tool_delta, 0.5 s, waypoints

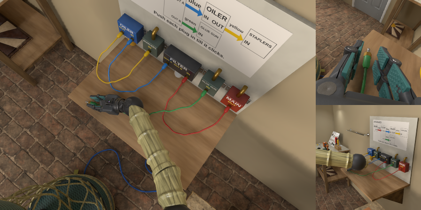R -273 1007 343, -84 49 24, 27 -1 96, 30. Camera 1851, 2 95 31, 100 -3 0

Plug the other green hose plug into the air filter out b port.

R489503513502500500500
